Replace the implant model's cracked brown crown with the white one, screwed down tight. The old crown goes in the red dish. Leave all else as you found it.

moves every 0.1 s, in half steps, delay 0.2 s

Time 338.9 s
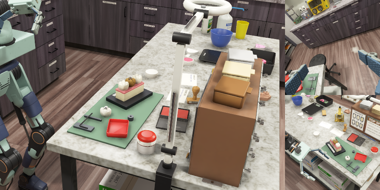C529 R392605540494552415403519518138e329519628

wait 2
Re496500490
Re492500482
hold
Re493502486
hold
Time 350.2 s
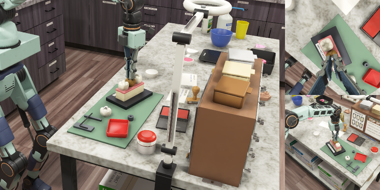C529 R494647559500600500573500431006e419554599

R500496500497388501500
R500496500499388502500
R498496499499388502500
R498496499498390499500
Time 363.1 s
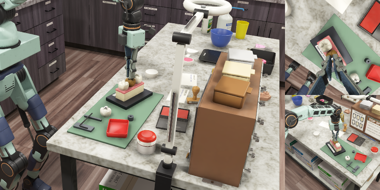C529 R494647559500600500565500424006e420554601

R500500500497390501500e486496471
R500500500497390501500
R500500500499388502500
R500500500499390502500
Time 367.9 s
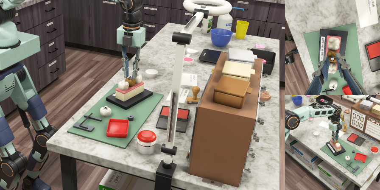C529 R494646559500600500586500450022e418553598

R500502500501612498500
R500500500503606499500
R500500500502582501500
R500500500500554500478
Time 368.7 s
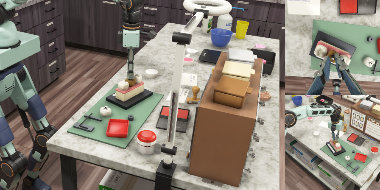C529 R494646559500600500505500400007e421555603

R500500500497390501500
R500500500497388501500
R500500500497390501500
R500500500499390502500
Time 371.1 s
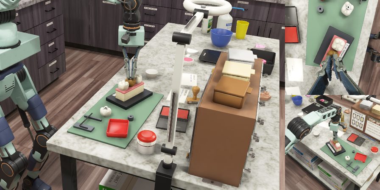C529 R494646560500600500403500477006e410556576

R499500497498460499500
hold
hold
R499500497500520500516
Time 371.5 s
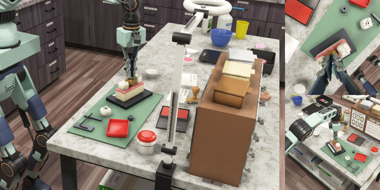C529 R494646560501600500416501446006e409557574

R499500497500542500500
R499500497500572500500
R501500503502598501500
R503500503502610501500
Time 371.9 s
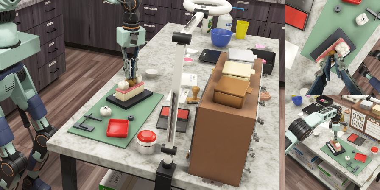C529 R494646559500600500407501464018e409557575

R502500501503612499500
R500500500501612498500
R499500502500612500500
R501500503503612499500
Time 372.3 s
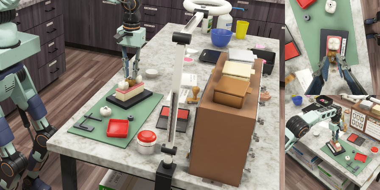C529 R494646559501600500415500552022e411554581

R500500500503612499500
R498500499503612499500e507498514
R502500501503610499500
R500500500503610499500
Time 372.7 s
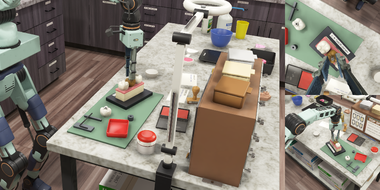C529 R494646559500600500472500596022e412553584

R500498500503612499500
R500498500502612501500
R500500500502612501500
R500502500503610499500
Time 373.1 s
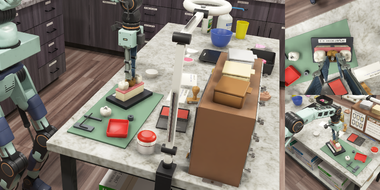C529 R494646559501600500552499586022e414553588

R500500500503612499500
R500500500503612499500
R502502501502610501500
R500500500502610501500
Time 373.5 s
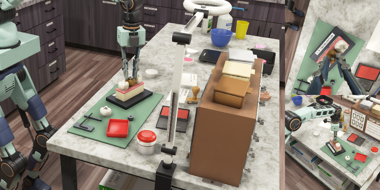C529 R494646559500600501598499519022e416553593

R500500500501612498500
R497500501501612498500
R500500500503612499500
R500500500503610499500
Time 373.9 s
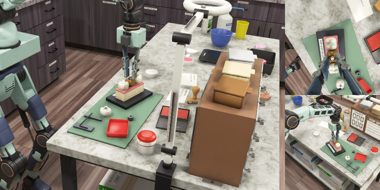C529 R494646559500600500581500441022e418553598

R500502500502608501500
R499500502502584501500
R500500500500554500478
R501500498500516500500
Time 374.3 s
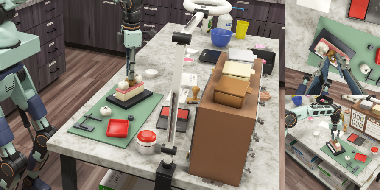C529 R494646560500600501508501400022e421555603

R500500500500482500500
R500500500498442499500
R500500500497410501500
R500500500497394501500
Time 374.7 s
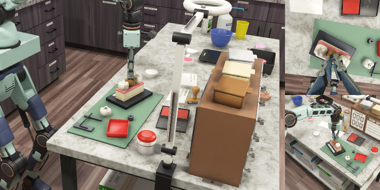C529 R494646559500600500510500401006e421555603

R500500500499392502500
R500500500499392502500
R500500500497392501500
R500500500498394499500
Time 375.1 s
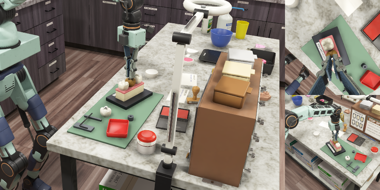C529 R494646559500600500583500445006e419554598

R500500500500394500500
R500500500499392502500
R500500500497392501500
R500500500497392501500
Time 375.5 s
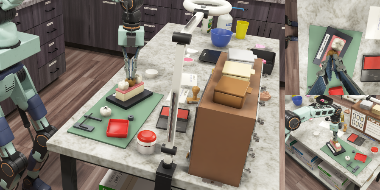C529 R494646559500600500598500521006e416553594

R500500500497394501500
R500500500497392501500
R498500499498392499500
R498500499498394499500
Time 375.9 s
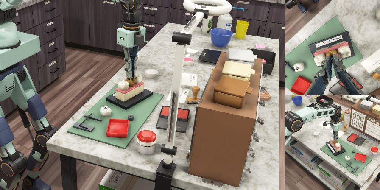C529 R494646559500600500553500585006e415553590

R498500499497394501500
R498500499497392501500
R498500499497392501500e491506473
R498500499497392501500
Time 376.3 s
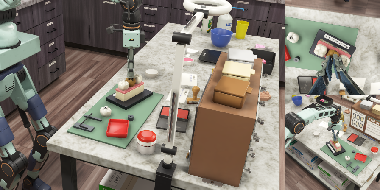C529 R494646560501600500476500597006e413553585

R498500499497394501500
R498500499497394501500
R498500499497392501500
R498500499497392501500
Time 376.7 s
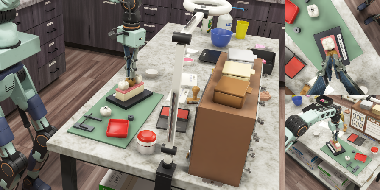C529 R494646560501600500419500559006e411554581

R498500499497392501500
R499500497497392501500
R499502497497392501500
R498502499497392501500
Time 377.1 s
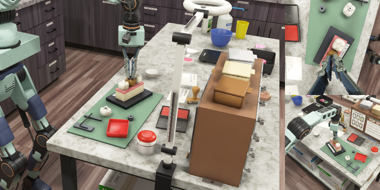C529 R494646560500600500401500483006e410556577

R498500499498396499500
R500500500498412499500
R501500498499432502500
R500500500499462502500
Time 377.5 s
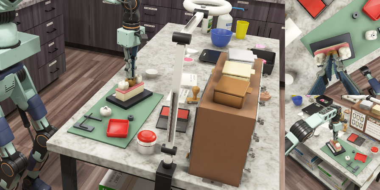C529 R494646560501600500442501418006e408558573

R498498499500486500500
hold
hold
hold
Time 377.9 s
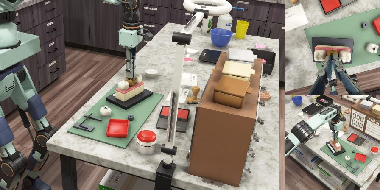C529 R494646560500600500464500407006e408559571

R500494500
R500490500
R500482500
R501476503
R501472503
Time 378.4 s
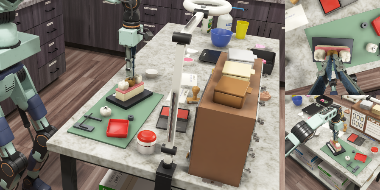C529 R494645559500600500464500407006e408559571

R498472499500502500500
R489474485500512500500
R474478468500526500500
R453490445500544500500e463480479
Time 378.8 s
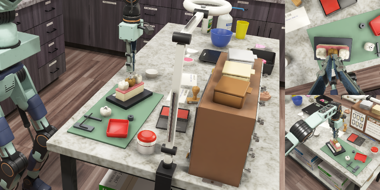C529 R494638559500600500462500407006e407556572

R439500426502558501500
R432506417503566499500
R433508419502564501500
R442520429500556500500
